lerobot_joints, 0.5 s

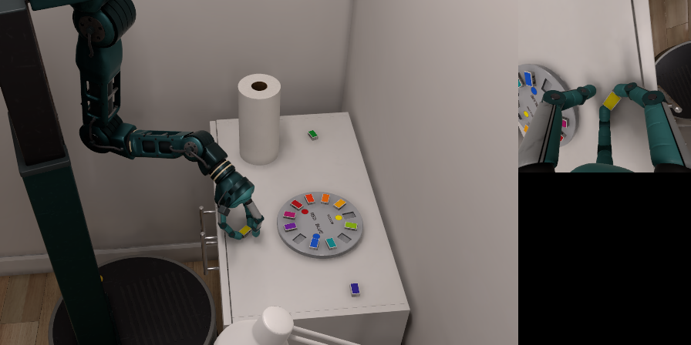R joints 41 -17 121 -24 -46 -153, 300 -263 26, 18 -33 -93, -45 81 -38, 33, tips 0 -24 153, 22 13 153, -22 13 153. Torso joints 686. Base. Camera -79 -1288 1255, 27 67 -69, 93 -37 0
{"j1.pos": 41.5, "j2.pos": -17.1, "j3.pos": 121.1, "j4.pos": -24.5, "j5.pos": -45.9, "j6.pos": -153.1, "grip.pos": 23, "thumb_x.pos": 0.0, "thumb_y.pos": -23.8, "thumb_z.pos": 152.6, "index_x.pos": 22.1, "index_y.pos": 12.8, "index_z.pos": 153.3, "middle_x.pos": -22.2, "middle_y.pos": 12.8, "middle_z.pos": 153.2, "t1.pos": 686.5, "forward.pos": 0.0, "left.pos": 0.0, "turn_left.pos": 0.0}

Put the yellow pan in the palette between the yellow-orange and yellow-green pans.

{"j1.pos": 32.2, "j2.pos": -1.0, "j3.pos": 117.2, "j4.pos": -37.7, "j5.pos": -67.9, "j6.pos": -138.9, "grip.pos": 12, "thumb_x.pos": 0.0, "thumb_y.pos": -24.1, "thumb_z.pos": 152.7, "index_x.pos": 18.0, "index_y.pos": 10.7, "index_z.pos": 152.3, "middle_x.pos": -19.2, "middle_y.pos": 10.8, "middle_z.pos": 152.2, "t1.pos": 686.5, "forward.pos": -0.1, "left.pos": 0.0, "turn_left.pos": 0.0}
